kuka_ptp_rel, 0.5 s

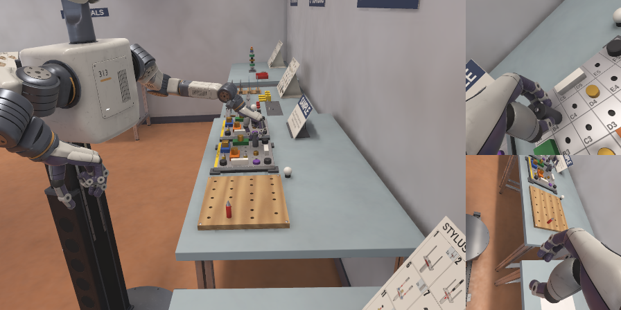R joints 62 113 -65 125 133 -67 -71, 294 -381 255, 0 1 -100, 26 97 1, 39, tips 15 20 124, 24 74 126, 6 74 125, -10 40 66, -22 39 59. L joints -41 58 31 111 51 -49 19, 400 530 59, 2 0 -100, -98 -21 -2, 17, tips 16 -33 123, 25 -63 125, 5 -66 125, -10 -41 57, -22 -41 52. Torso joints 792. Base. Camera 792 -872 589, -31 87 -39, 95 31 -5

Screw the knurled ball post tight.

R: PTP_REL {A1 -0.01, A2 -0.02, A3 0.04, A4 0.02, A5 -0.01, A6 0.00, A7 0.05}
L: PTP_REL {A1 3.90, A2 8.95, A3 -4.17, A4 -16.89, A5 48.05, A6 -5.91, A7 -68.33}
L: GRIP(2.3)
L: SET_thumb({thumb_x -1.1, thumb_y 8.5, thumb_z 5.1})
L: SET_index({index_x 0.1, index_y -3.6, index_z 1.5})
L: SET_middle({middle_x 0.8, middle_y -4.2, middle_z 1.7})
L: SET_ring({ring_x -0.9, ring_y -1.1, ring_z -1.2})
